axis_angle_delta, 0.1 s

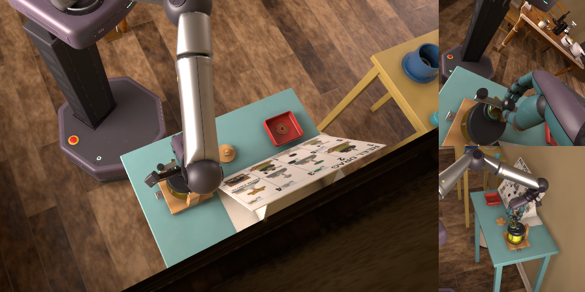R 525 -174 1001, 0 0 -100, -76 65 0, 20, tips 14 28 124, 24 62 126, 6 64 126, -10 43 56, -22 42 51. Base. Camera 686 -430 1891, -10 36 -93, 83 55 12

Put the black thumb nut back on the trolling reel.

position: 0.1 -0.1 0.1; rotation: -0.59 -0.11 -0.80 0.6; gripper: 2.7; thumb: 0.1 -0.3 0.0; index: 0.0 0.4 0.0; middle: 0.0 0.3 0.0; ring: 0.0 0.0 0.0; little: 0.1 -0.1 0.1
base: 0.0 0.0 0.0
